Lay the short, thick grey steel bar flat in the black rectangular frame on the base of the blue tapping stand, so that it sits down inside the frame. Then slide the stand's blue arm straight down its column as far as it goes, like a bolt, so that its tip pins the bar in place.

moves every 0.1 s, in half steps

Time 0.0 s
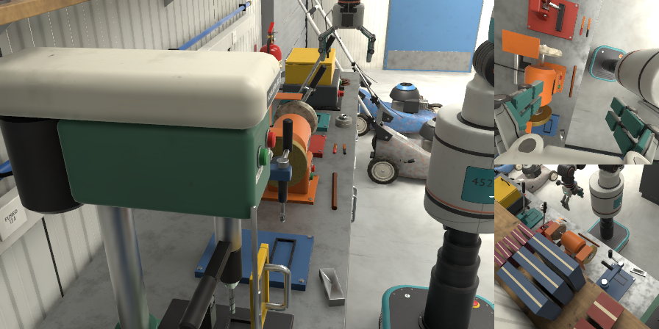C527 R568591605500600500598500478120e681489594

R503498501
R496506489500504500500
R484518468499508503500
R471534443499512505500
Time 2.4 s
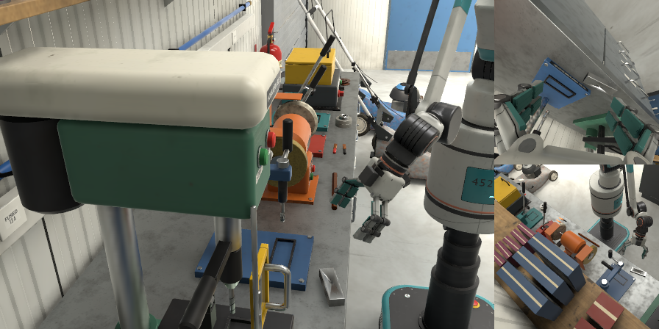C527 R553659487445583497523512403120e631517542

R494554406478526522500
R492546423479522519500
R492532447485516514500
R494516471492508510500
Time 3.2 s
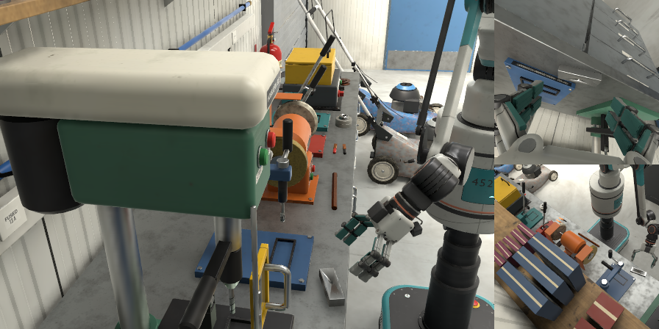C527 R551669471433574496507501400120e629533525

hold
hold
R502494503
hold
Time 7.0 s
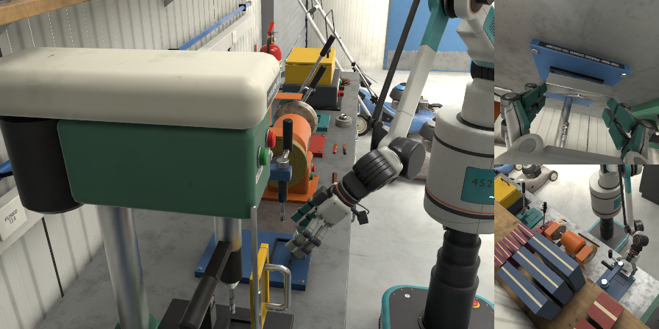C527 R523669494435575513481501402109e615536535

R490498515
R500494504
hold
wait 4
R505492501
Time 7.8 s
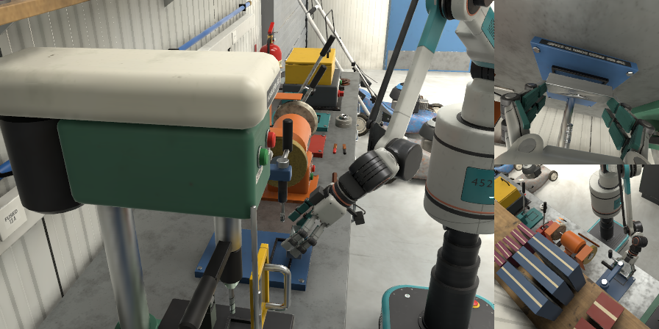C527 R521670496435574514479501402109e614537535

hold
hold
hold
R484502505498502501500
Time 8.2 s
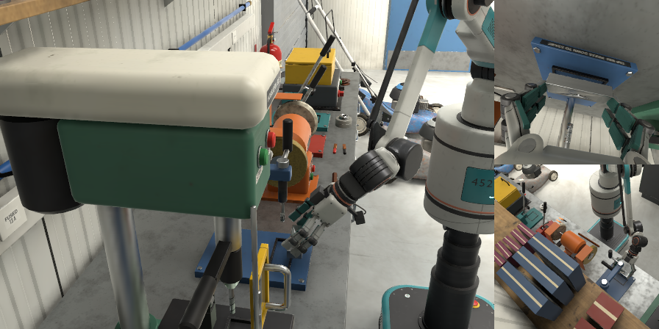C527 R521670496435574514479501402109e614537535

R468510509
R462516511
R468518509
R485520506
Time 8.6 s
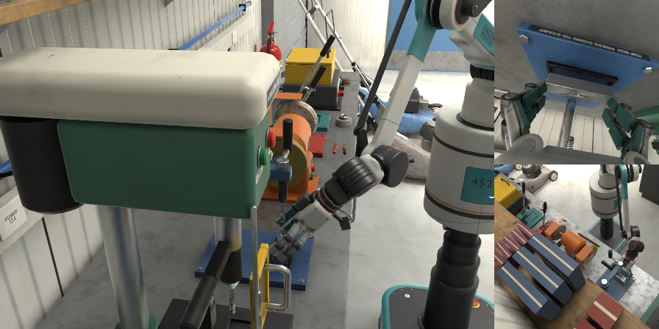C527 R513675498435574515478500402109e609542535

R499518503
R504514502
R503510501500502500500
hold
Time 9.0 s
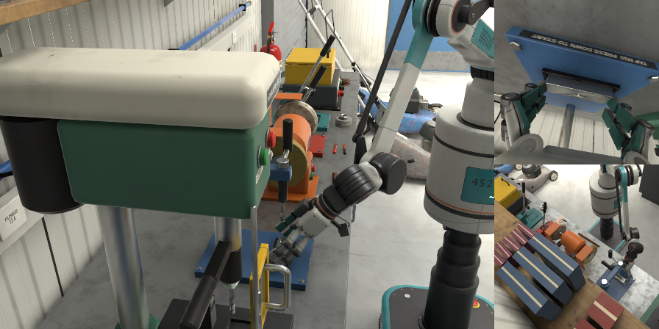C527 R513679498434574515478500403109e608546534

R503500501500500500511
hold
R501500502
hold
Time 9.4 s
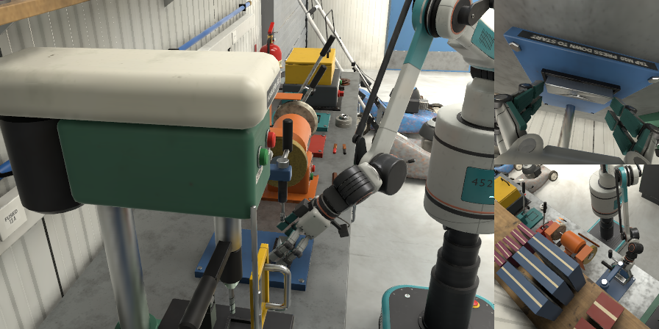C527 R513680498434574515478500402120e608547534

hold
hold
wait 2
R518478499
R534460491500500500493
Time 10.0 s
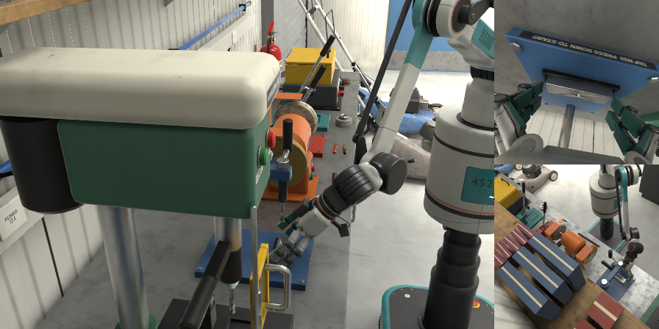C527 R514678498435574515478500402120e608545534

R549448469500500496500
R553444448498500492471
R544432437498500489500
R531418438497500488463
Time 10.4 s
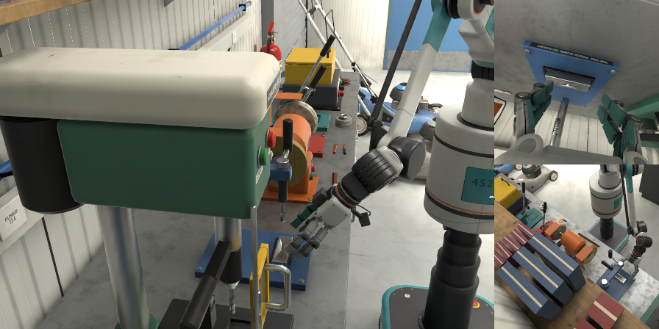C527 R523668489438577514478500402094e617535534

R515406447496500486500
R498398457495500484466
R482394469495500484500
R470396480495498484466
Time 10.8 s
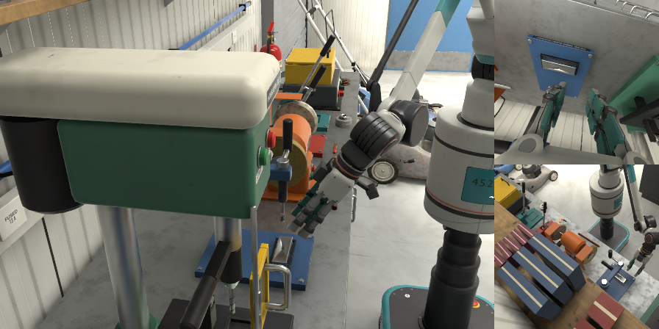C527 R524645477449585512477501403045e624525538

R459398494495498484500
R450400506495500484465
R440406521495500484500
R433416537494500482500
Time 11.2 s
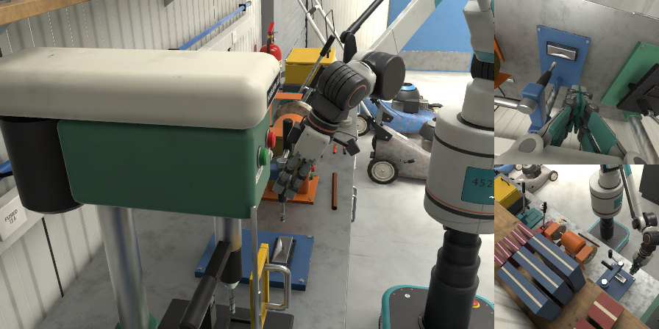C527 R514623477461591510478501403000e622521545

R430434555495500480500
R432454570495498480500
R439478582493498481500
R450500585494500482500
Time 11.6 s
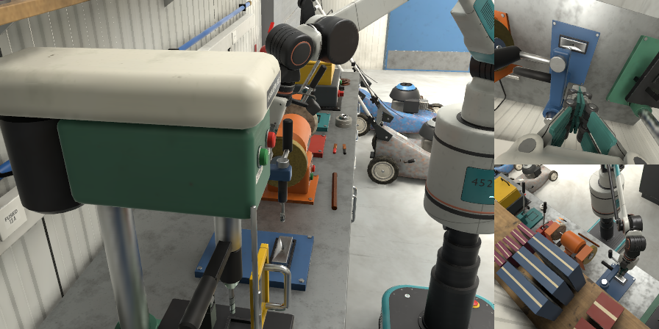C527 R501614489474596506478501402000e613524552

R468510568497500488500
R482512545498500492500
R494506522
hold
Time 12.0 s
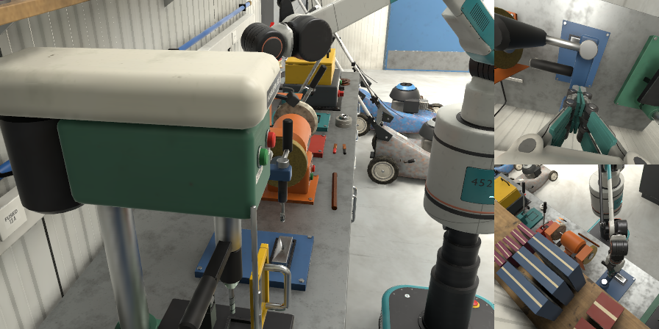C527 R494616502483599503478500402000e609526557

hold
hold
R502518503
R502538503502500499500
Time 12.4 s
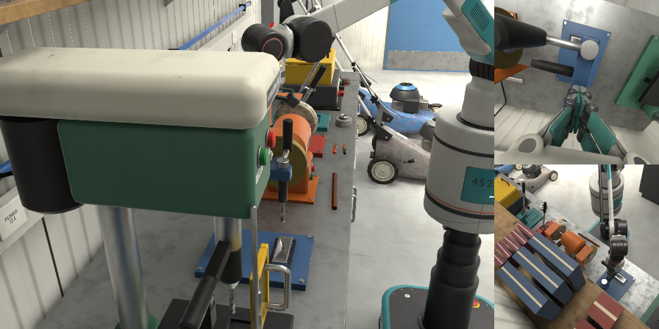C527 R494618502483598504478500402000e608527556

R501548502
R503554501
R502556503
R502552503
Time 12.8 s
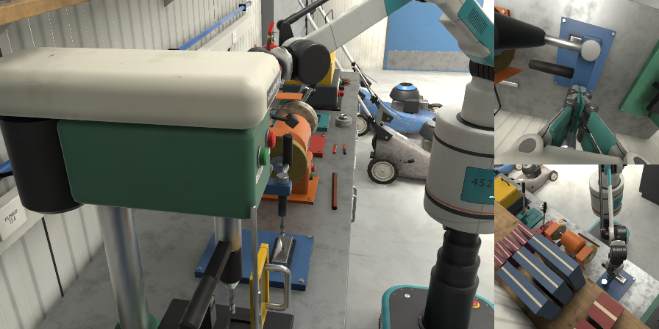C527 R494630502483599504478501402000e605531555

R502542503
R504532502
R504524502
R504516502
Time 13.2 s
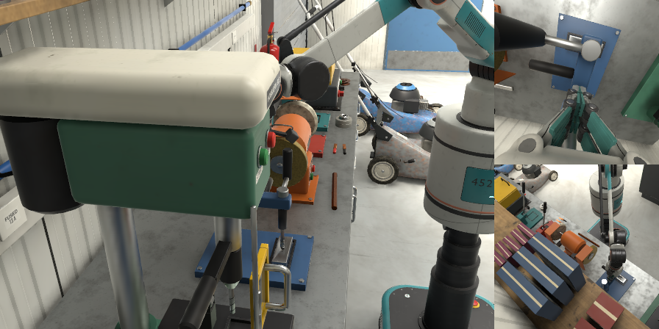C527 R494639502483599504478501402000e603534554

R503508501
hold
R501506502
hold
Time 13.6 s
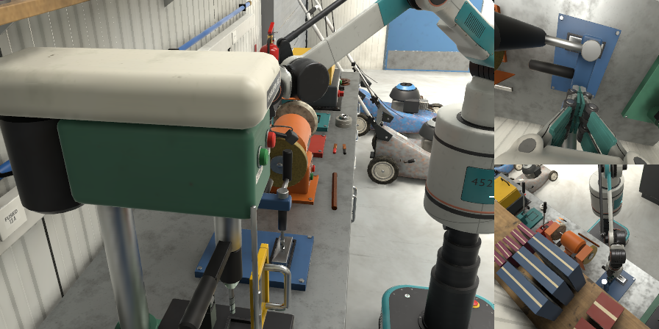C527 R494639502484599504478501402000e603535554

R503502501
R506480499
R513452495501500502531
R530426485
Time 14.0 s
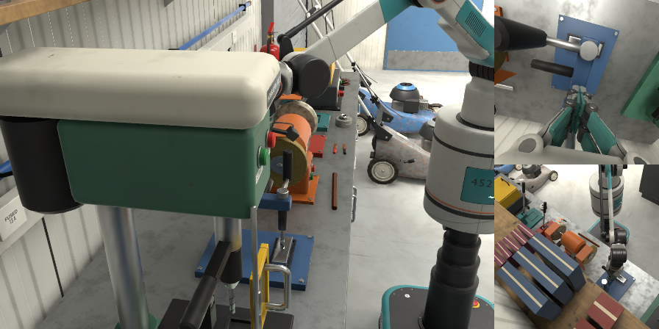C527 R495635501484599505478501402000e605532554

R543418475501500502540
R551422465499500503540
R552428458498500501540
R548434451500500500540
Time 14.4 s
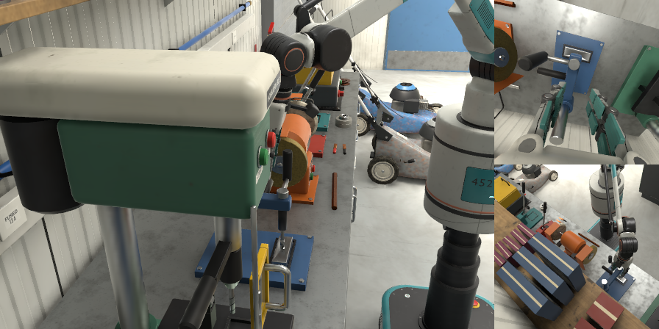C527 R505618494483598504478501402051e614523554

R542440450500500500529
R528454456
R514468469
R503482485
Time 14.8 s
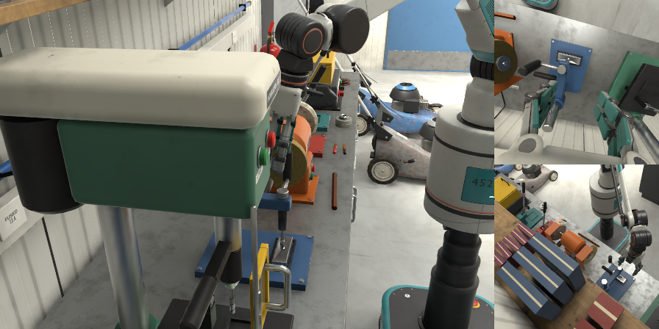C527 R511608484483598505478501402080e618521551

R502492496
hold
hold
hold
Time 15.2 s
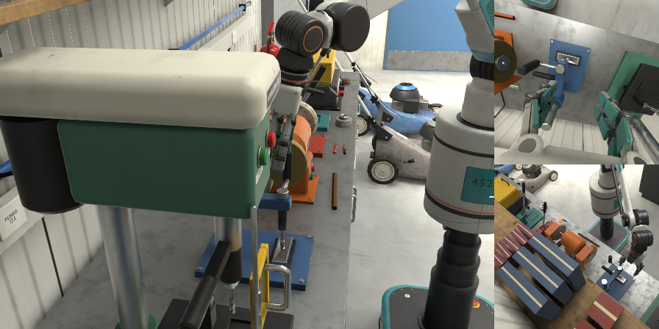C527 R511608483483598505478501402080e618521551

hold
hold
hold
hold
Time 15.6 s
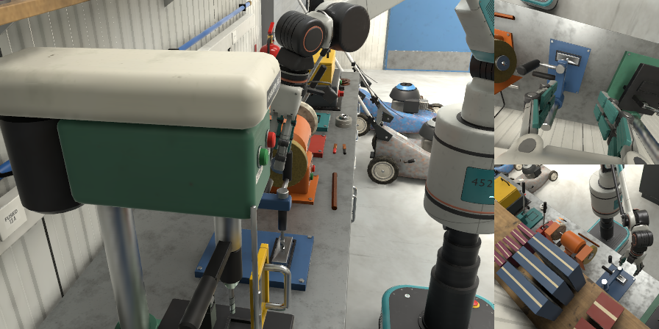C527 R511608483483598505478501402080e618521551

hold
hold
hold
hold
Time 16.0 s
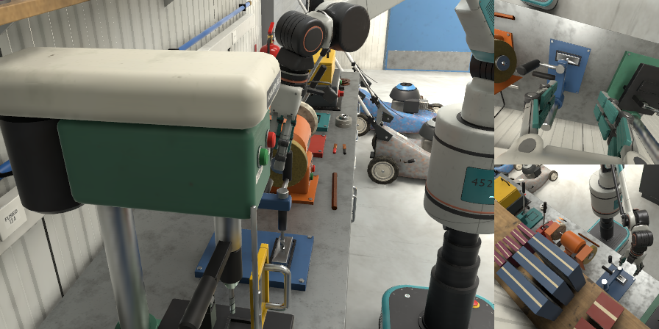C527 R511608483483598505478501402080e618521551

done
